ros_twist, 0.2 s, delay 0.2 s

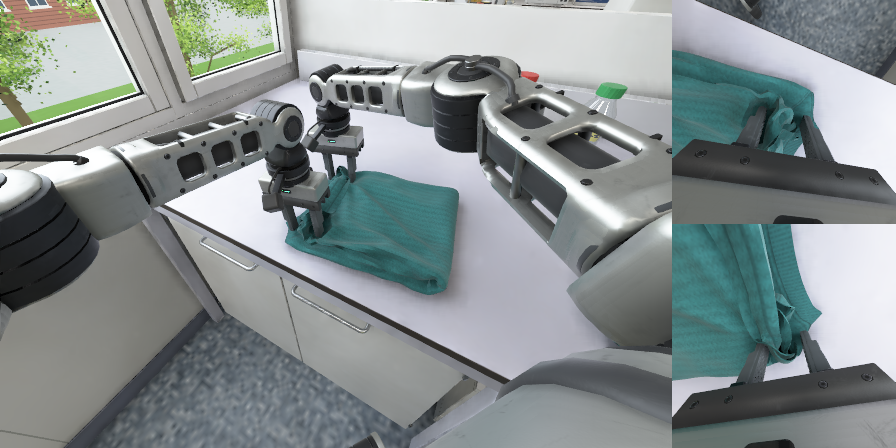R 608 -269 20, -3 -13 -99, 73 68 -11, 45. L 476 -128 20, -5 -10 -99, 73 68 -11, 47. Base. Head -24 45. Camera 114 -33 393, 65 -29 -70, -41 -91 0

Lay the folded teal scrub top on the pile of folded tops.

right_twist: {linear: {x: 0.004, y: -0.001, z: -0.009}, angular: {x: 0.00, y: 0.00, z: 0.00}}
right_gripper: {position: 0.045}
left_twist: {linear: {x: -0.001, y: 0.000, z: -0.007}, angular: {x: 0.00, y: 0.00, z: 0.00}}
left_gripper: {position: 0.047}
cmd_vel: {linear: {x: 0.000, y: 0.000}, angular: {z: 0.00}}
head: {pan: 0.00, tilt: 0.00}
